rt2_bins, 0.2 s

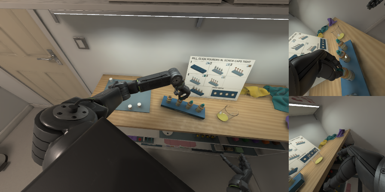R 411 -272 919, 77 54 -34, 57 -82 -1, 81, tips 13 -10 103, 18 89 104, 4 90 105, -11 90 102, -24 88 86. L 567 67 960, -2 3 -100, -61 79 3, 5, tips 13 -29 105, 20 -45 105, 5 -48 104, -8 -35 48, -18 -35 44. Base. Head 36 52. Camera 112 43 1475, 50 36 -79, 59 -81 0

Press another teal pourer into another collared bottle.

0 128 128 128 128 128 128 0 128 128 128 128 128 128 128 128 128 128 128 128 128 128 128 128 128 128 128 128 128 255 128 128 128 128 128 128 128 128 128 128 128 128 128 128 128 128 128 128 128 128
